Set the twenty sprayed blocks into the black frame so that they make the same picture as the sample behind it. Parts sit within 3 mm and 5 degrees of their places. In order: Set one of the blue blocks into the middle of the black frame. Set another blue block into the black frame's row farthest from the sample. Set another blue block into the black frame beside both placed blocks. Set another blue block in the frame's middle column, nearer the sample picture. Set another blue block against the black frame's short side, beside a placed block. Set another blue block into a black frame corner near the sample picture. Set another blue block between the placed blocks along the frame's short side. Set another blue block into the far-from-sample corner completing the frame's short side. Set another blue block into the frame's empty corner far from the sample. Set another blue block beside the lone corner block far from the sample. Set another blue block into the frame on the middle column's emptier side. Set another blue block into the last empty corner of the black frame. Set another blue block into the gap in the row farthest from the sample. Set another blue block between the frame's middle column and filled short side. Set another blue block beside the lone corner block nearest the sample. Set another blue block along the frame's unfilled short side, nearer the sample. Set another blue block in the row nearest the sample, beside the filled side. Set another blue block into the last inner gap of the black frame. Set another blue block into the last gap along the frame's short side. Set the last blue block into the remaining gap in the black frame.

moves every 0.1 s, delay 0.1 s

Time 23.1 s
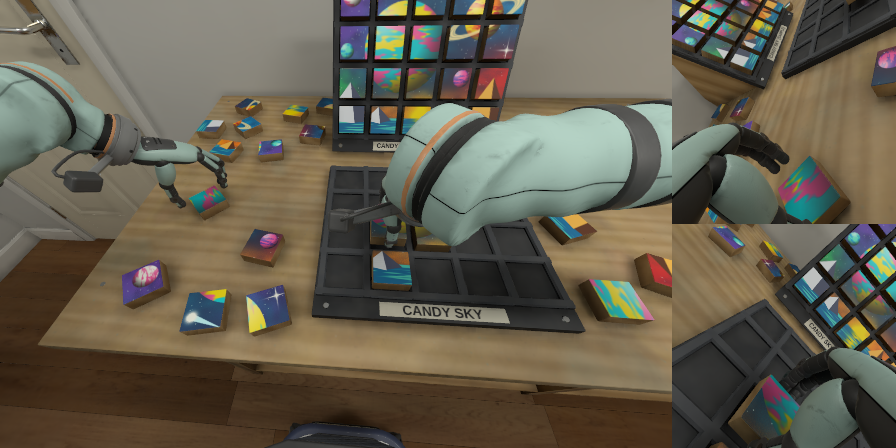C552 R518573306500600499507501600045t513510604i518567605m503567606e591529281 L440574327500600500425500434061t513497605i518424606m503424605e375550260 E504532

hold
L501498498
hold
hold
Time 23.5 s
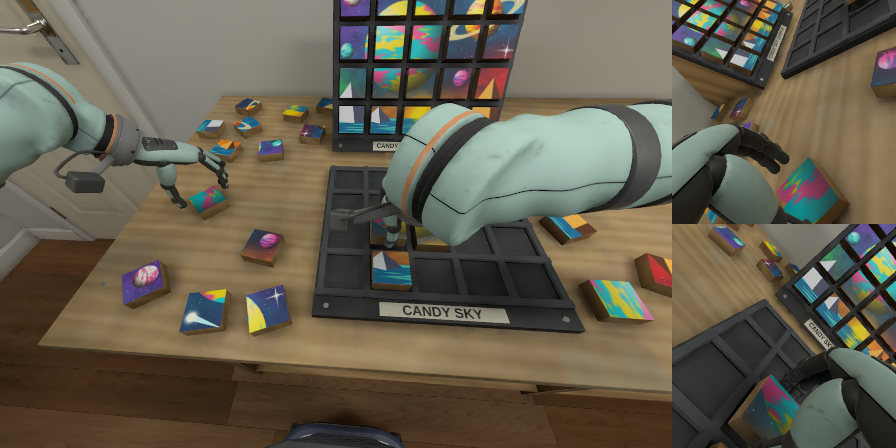C552 R518573306500600499507501600045t513510604i518567605m503567606e591529281 L440575326500600500425500434061t513497605i518424606m503424605e375550260 E504532

R502501499500498500500 L501504499t500496500i500504500m500505500
R502505500500497500500 L501510499500499500500
R502506500 L500510498i500504500m500505500
R501506500t500513499i499492499m500494499 L500507498t500497500i500504500m500505500
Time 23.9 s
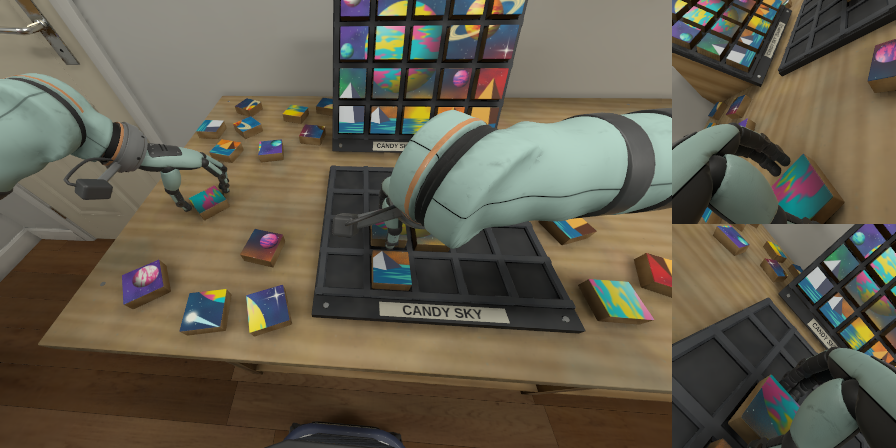C552 R518574306500600499504501600045t513510604i518567605m503567606e592530281 L440578326500600500425500434054t513494605i518427606m503428605e375551259 E504532

R501504499t500504500i500497500m500498500 Lt500497500i500504500m500505500
R501502498t500499500i500501500m500501500 L501500499t500497500i500504500m500505500
Rt500499500 Lt500497500i500505500m500502500
Rt500499500i500502500m500502500 Lt500501500i500505500m500499500
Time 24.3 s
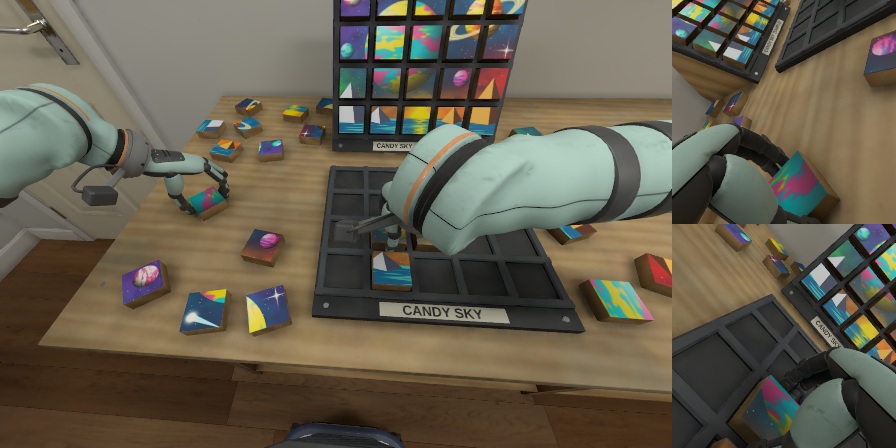C552 R518576306500600499504501600048t513508604i518569606m503568606e592532282 L440579326500600500425500434047t513492605i517432606m503432605e375552259 E504532

R500498499t500498500i500502500m500503500 Lt500499500i500501500m500501500
R500497499i500502500 Lt500491499i500504499m500504499
R501494499t500497500 Lt501484499i500508499m500506499
R501490499 Lt501483498i500510499m500506499
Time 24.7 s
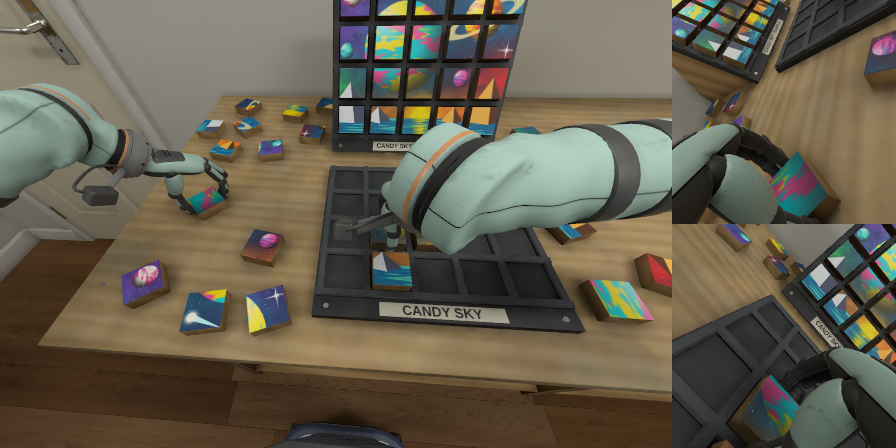C552 R518576306500600499504501600051t513506604i518571606m503571606e592531281 L440579326500600500425500434046t513492605i518433605m503433605e375552259 E504532

R501485499t500499500 L500495498t501482498i500511499m500507499
R501482499 L501489498m500508499
R504482499t500502500 L504481499500499500500
R509483500t500498500i500504500m500504500 L507476499500498500500
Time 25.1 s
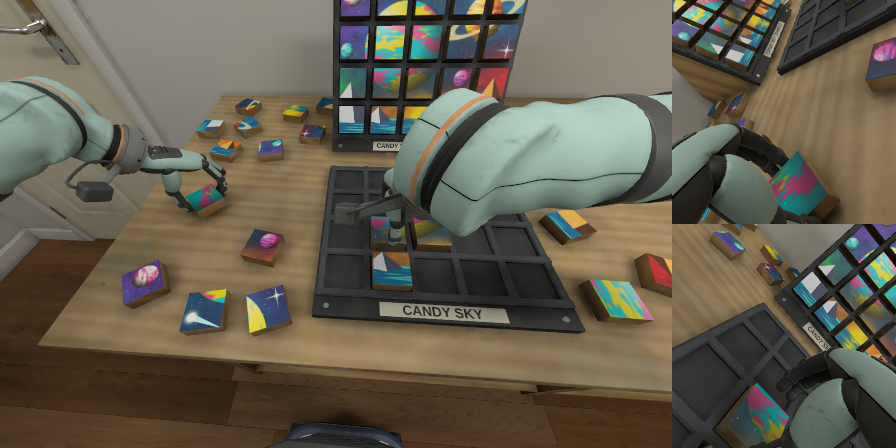C552 R519569306500600499504501600052t513506604i518571606m503571606e593527280 L441575326500600500426500433045t513491605i518434606m503434606e375550260 E504532

R520487502t500496500i500506500m500506500 L516475498500496501500
R530490505500499500500e527508485 L526476497501494500500
R543495509t500498500e536515478 L537481497501492500500
R553498513500499500500e540519471 L546488497500490500500
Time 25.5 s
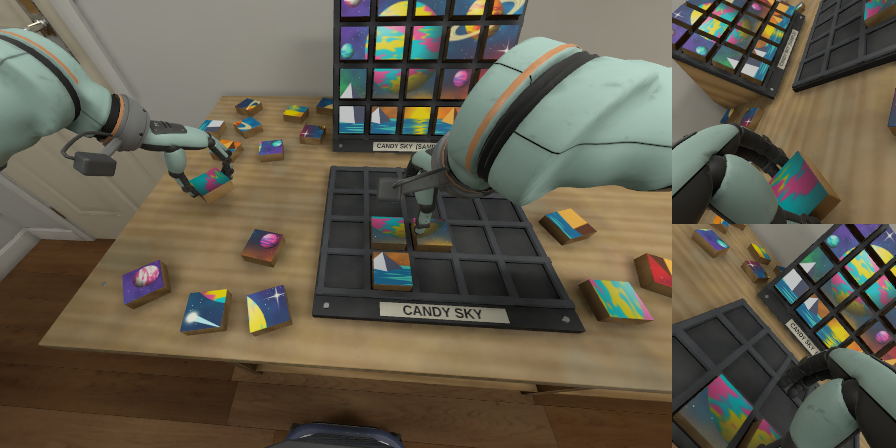C552 R529565308500600499503501600061t513502604i518576606m503576606e600527276 L449567326500600500431500428045t513491605i518434606m503434606e378547264 E504532

R558499517 L551493496500489500500
R560499521500499500500 L553497495500488500500
R559498524501498499500 L553498495500487499500
R557498528501497499500 L552498495500487499500e544496534
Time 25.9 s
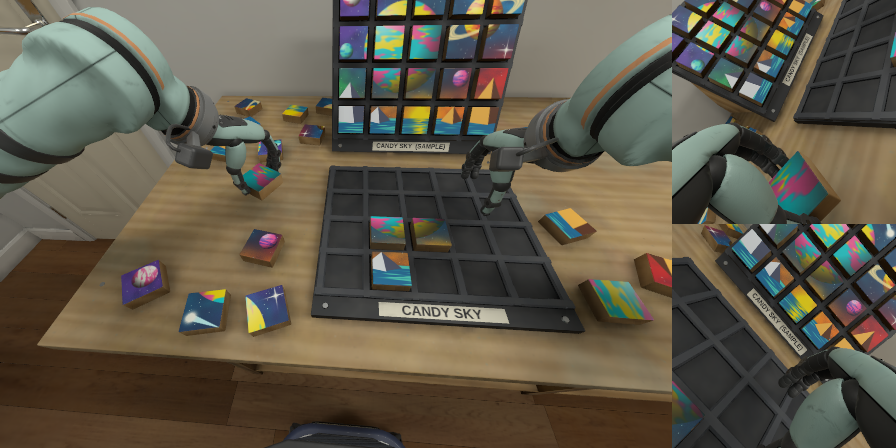C552 R557565319500600499501501600062t513502604i518577606m503577606e620535257 L474565324500600500447500416045t513491605i518434606m503434606e394544283 E504532

R554499532501497500500 L552498495500488499500e548494531
R551499536501497500500 L553498496500488500500e551490527
R547499541501496499500 L552498496501487500500e554488523
R544499544501496499500 L552499496501487499500
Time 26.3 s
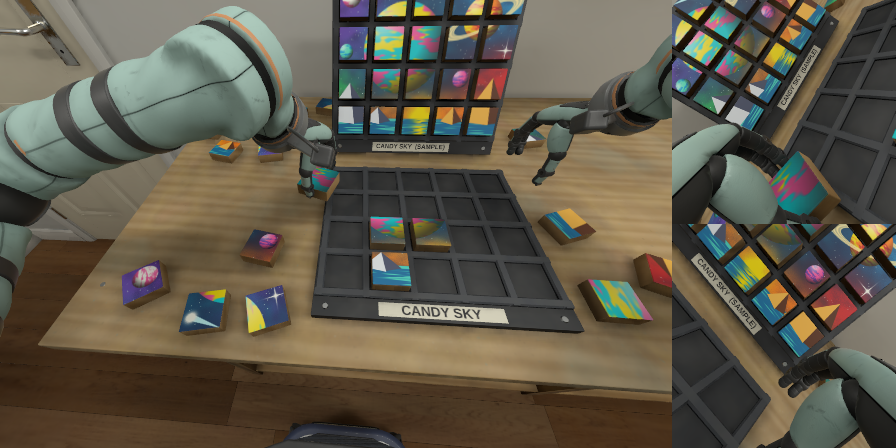C552 R580565335499600500496500600062t513502604i518577606m503577606e623539252 L498565323499600500464500407045t513491605i518434606m503434606e417538295 E504532

R540499548500495499500 L552499496500488499500
R535498550501495499500 L551498495500488499500
R529500549501495499500 L548500495500488499500
R522503547501496499500 L545502496500489499500
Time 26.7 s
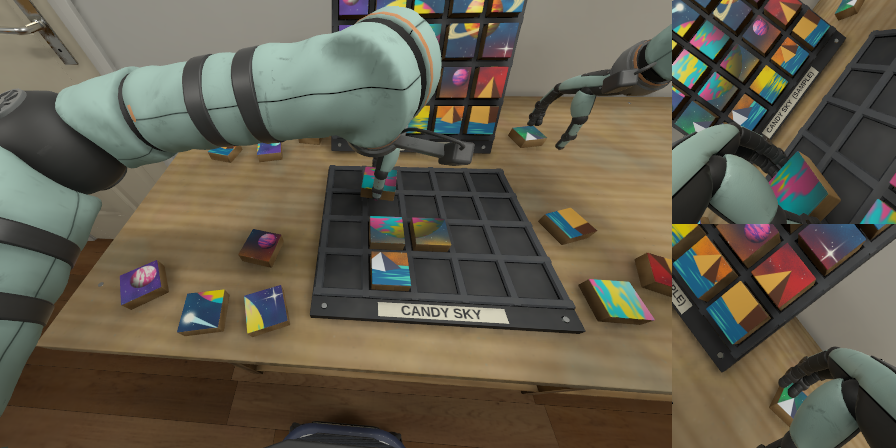C552 R598565357499600499488501599062t513502604i518577606m503577606e614543265 L520565321499600500482500402045t513491605i518434606m503434606e442531298 E504532

R514507539501496499500 L537505496500491499500
R508510529502497499500 L528508497500493499500
R502512518502498499500 L517510498500495499500
R498513509 L508511498e510514500
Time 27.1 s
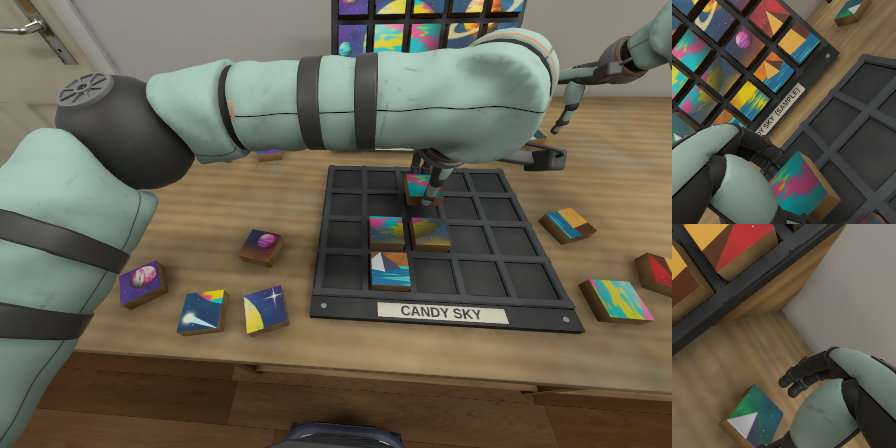C552 R604571370499600500484500599062t513502604i518577606m503577606e602544276 L534569320499600500493500400045t513491605i518434606m503434606e457530296 E504532

R496510503 L502508498
R497506499500500499500 L499505499501500499500
hold
hold
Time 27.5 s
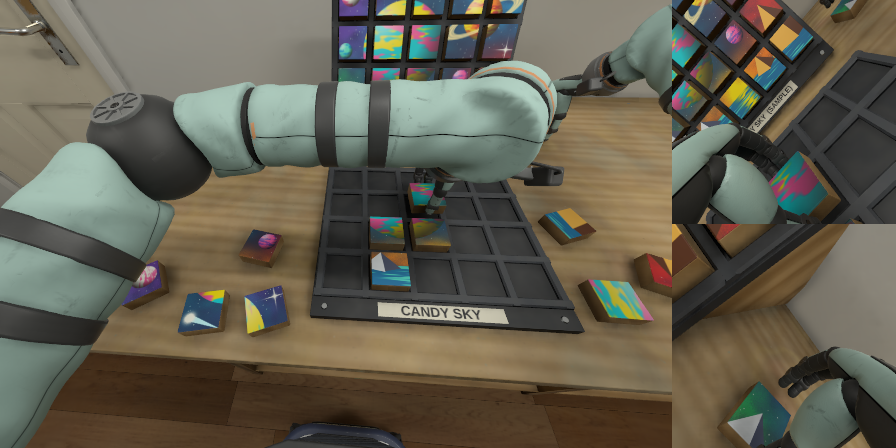C552 R604575372500600500484500599062t513502604i518577606m503577606e601545277 L535572321500600501493501400045t513491605i518434606m503434606e458533296 E504532

hold
hold
R498498498
L498499499
L497499499
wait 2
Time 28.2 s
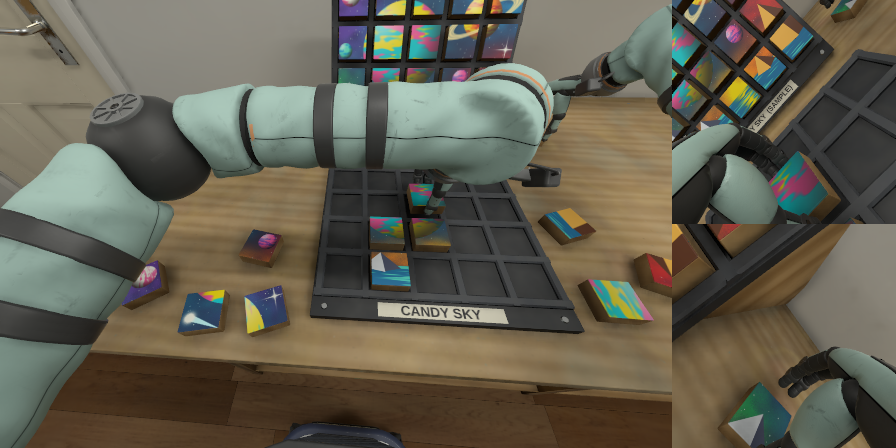C552 R604575372500600500484500599062t513502604i518577606m503577606e600545277 L534573321500600501493501400045t513491605i518434606m503434606e458533297 E504532

hold
R499504497500501500500t500505500i500496500m500495500 L499501499500501500500
R499510497500502500500 L499504500500502500500
R499510498t500505500i500496500m500495500 L499505500500502500500
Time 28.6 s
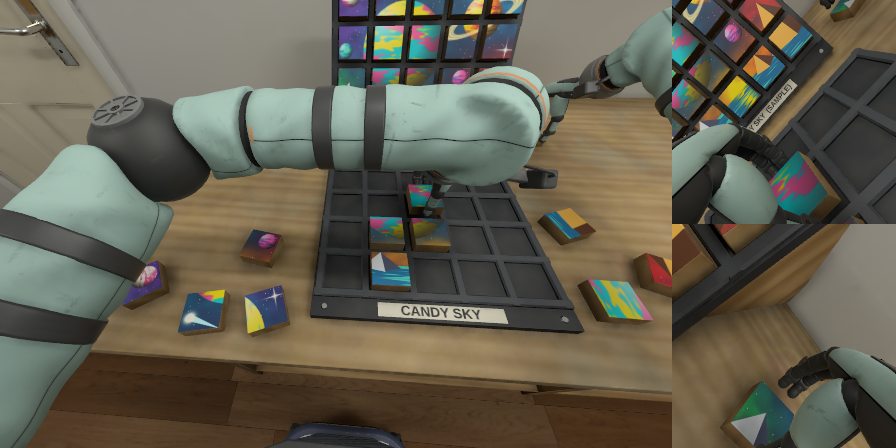C552 R604576372500600500485500599057t513504605i518575606m503574606e601546277 L534574321500600500492500400045t513491605i518434606m503434606e458533297 E504532

R499506498t500505500i500496500m500495500 L499505500t500487499i499508499m501505499
R498502497t500504500i500496500m500495500 L499504499t500496500i500503500m500502500
Rt500504500i500496500m500495500 Lt500501500i500499500m500499500
R499499498t500499500i500495500m500499500 L499499498t500501500i500499500m500499500
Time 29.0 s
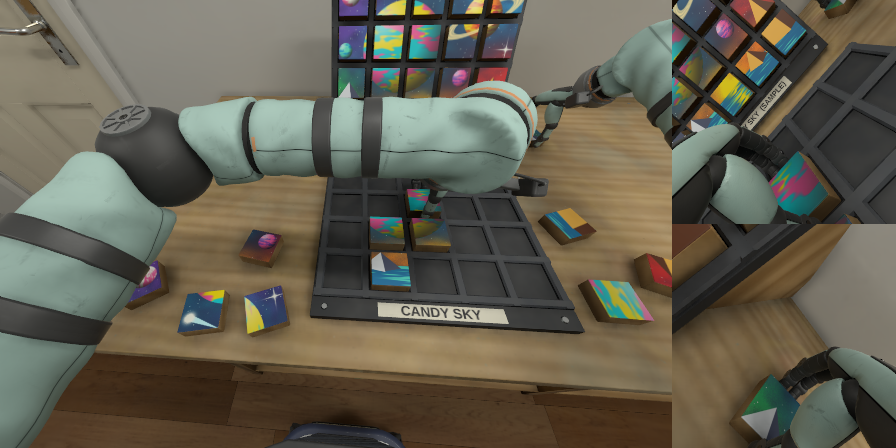C552 R604579371500600500486500599048t513509605i518570606m503569606e602548277 L534576321500600500491500400046t513492605i518433606m503433606e457536297 E504532

Rt499500500i500500499m500499499 Lt500501500i500498500m500498500
Rt500507500i500497500m500497499 Lt500502500i500498500m500498500
Rt501515499i500494500m500495499 L499497499i500498500
Rt501519498i499491499m500494499 L499493499
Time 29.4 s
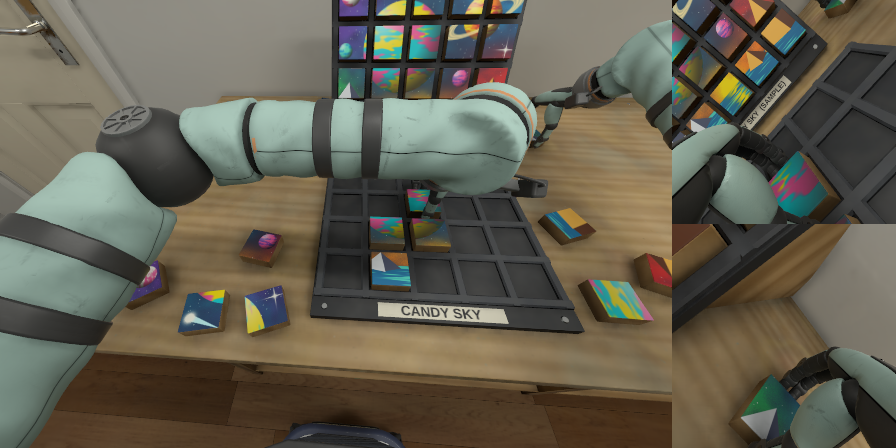C552 R604580372500600500486500599046t513509605i518568605m503568605e601548277 L535576321500600500491500400050t513494605i518431606m503431606e457536297 E504532

Ri499491499 L499489499
R499494497i500489499m500493499 L498485499i500499500m500498500
R498489497 L498482499t500499500
R497481495t501517497 L496482498500501500500t500498500
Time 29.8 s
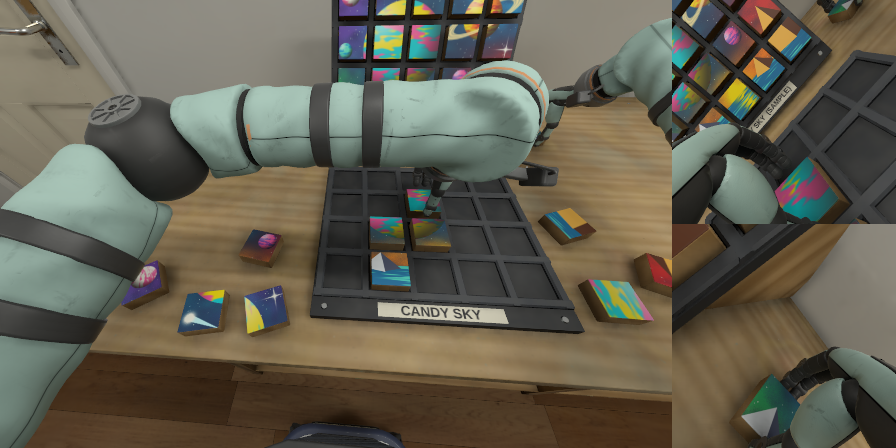C552 R604578371500600500486500599045t513510605i518568605m503568605e601547277 L534571321500600500491500400053t513495605i518430606m503429606e457532296 E504532

R495475491 L490484497500502500500t500502500i500495500m500495500
R490473483500501500500 L479487495500503500500t500504500i500494500m500494500
R484476474 L468490492500505500500
R477481464500501500500e527496475 L455493489500508500500
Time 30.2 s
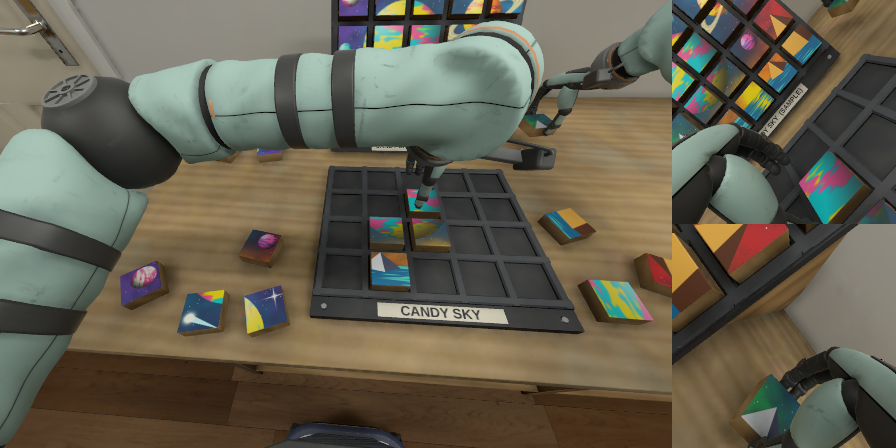C552 R600568365500600500487500599045t513510604i518568606m503568605e608545271 L526565319500600501486501401060t513497605i518424606m503424606e448529297 E504532

R470487456500501500500 L444497487500511500500
R463493452 L438499485499512500500e433515495
R458497451499501501500 L435499484499512500500e431519488
R455499454499502501500 L434499483499513501500e429518479
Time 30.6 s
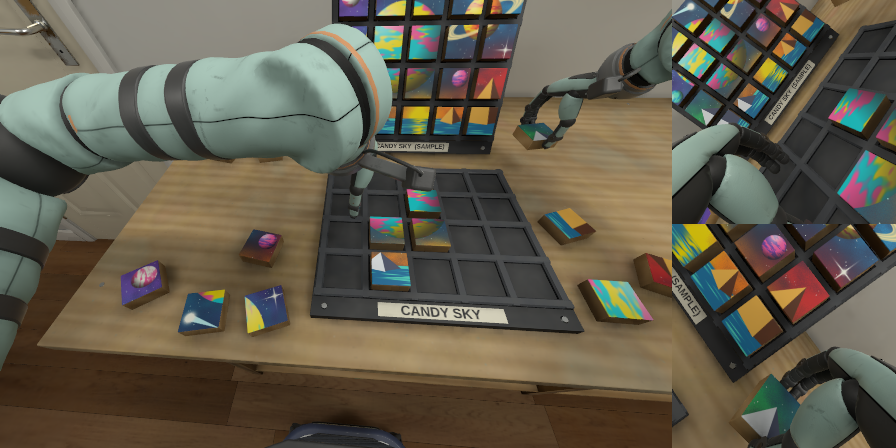C552 R585565345501600501488499599045t513510604i518568606m503568605e620542258 L500565313501600501469501405062t513498605i518424606m503423606e419534295 E504532

R453499457499502501500 L434499482499514501500e429516469
R450498460499503501500 L434499481499515501500e431514458
R447499462499503501500 L435499480499516501500
R445497466499503500500 L437499479499516500500
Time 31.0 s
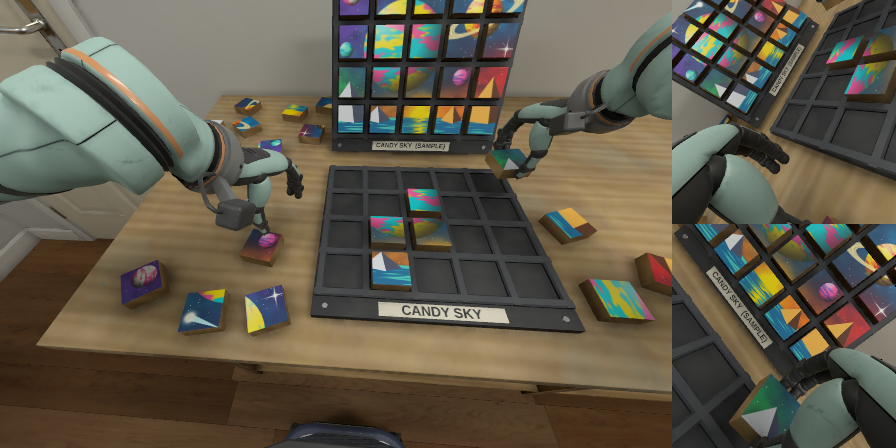C552 R564565328500600501493499600045t513510604i518568606m503568605e621538256 L472565305501600501448501415062t513498605i518424606m503423606e387539276 E504532

R443498469499503500500 L440499479499516500500
R442498472499503501500 L449499481499514501500
R441498475499503501500 L460499483499512501500
R441499478500504500500 L469499485500511501500
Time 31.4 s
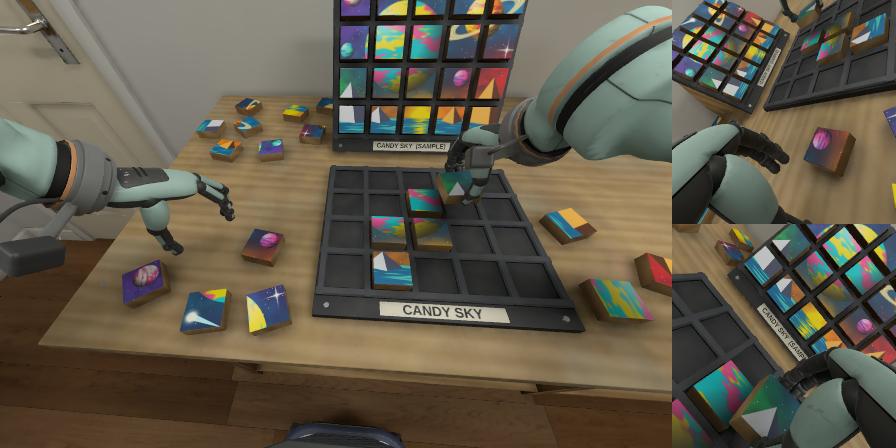C552 R542565317500600500497500600045t513510604i518568606m503568605e614535266 L452565298500600500432500426062t513498605i518424606m503423606e372532250 E504532

R441499481500504500500 L472498487500510501500
R444500484500504501500 L470499486500511500500
R446502487500504501500 L468503484500512500500
R454505489 L471507484500511500500
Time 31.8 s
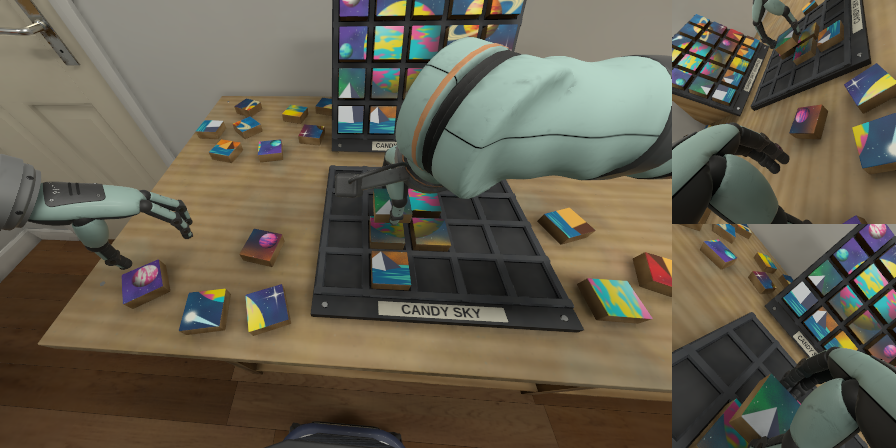C552 R513566309501600500504500600045t513510604i518568606m503568605e586524283 L437566291500600500420500440062t513498605i518424606m503423606e377508220 E504532

R466508492500502501500e465503513 L478511485500510500500
R480510495e478508509 L487513490500507501500
R491511498 L494513494500504501500
R497508499 L499510497
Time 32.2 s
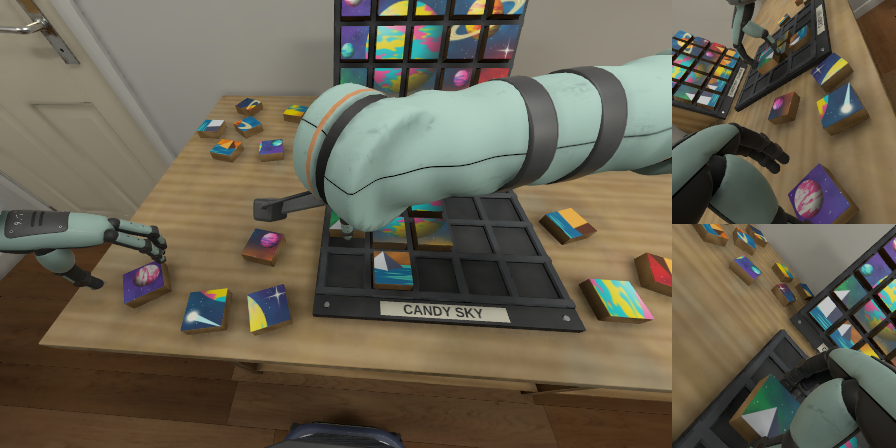C552 R503570307501600500506500600045t513510604i518568606m503568605e577524286 L430571287501600500414501449062t513498605i518424606m503423606e377509215 E504532

R500504498 L500506498
R501502498 L500503498
hold
hold
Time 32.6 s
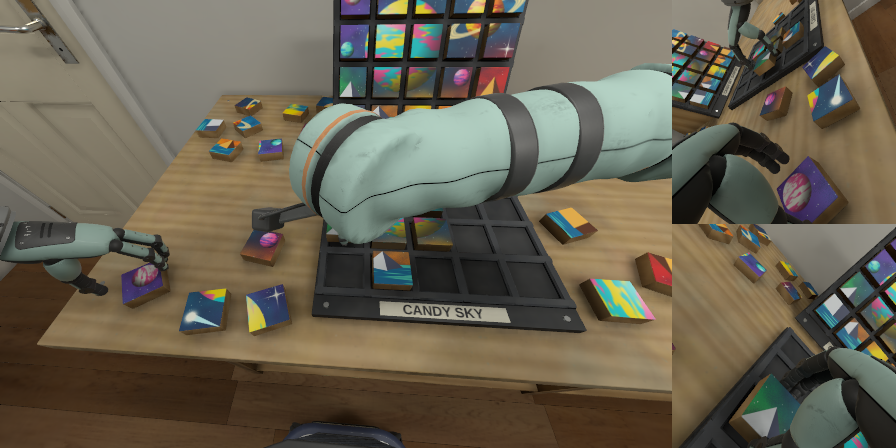C552 R502572307500600500506500600045t513510604i518568606m503568605e575526287 L430574287500600500414500449062t513498605i518424606m503423606e377509215 E504532

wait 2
L501498499
R502498499 L503498499
R503498499
hold
